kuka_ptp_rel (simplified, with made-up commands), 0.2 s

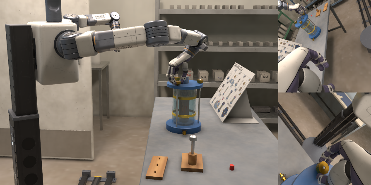R joints 102 35 -111 63 128 -112 -141, 546 -286 252, 0 0 -100, -98 20 0, 23, tips 14 27 124, 25 64 125, 6 65 124, -10 40 63, -21 39 57. L joints 110 53 -114 45 140 -102 -101, 565 457 332, 0 0 -100, 11 99 0, 39, tips 15 -20 125, 23 -73 125, 7 -74 125, -10 -40 66, -21 -39 59. Torso joints 734. Base. Camera -369 -1624 577, 46 86 -23, 88 -47 0

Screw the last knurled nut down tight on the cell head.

R: PTP_REL {A1 0.07, A2 5.24, A3 0.77, A4 2.49, A5 5.71, A6 8.81, A7 18.32}
R: GRIP(8.1)
R: SET_index({index_x -1.0, index_y -1.2, index_z 0.3})
R: SET_ring({ring_x 0.0, ring_y -0.4, ring_z -1.2})
R: SET_little({little_x 0.0, little_y 1.0, little_z -1.8})
L: PTP_REL {A1 -0.08, A2 -0.12, A3 0.00, A4 -0.20, A5 0.03, A6 -0.05, A7 -0.06}
L: GRIP(38.7)
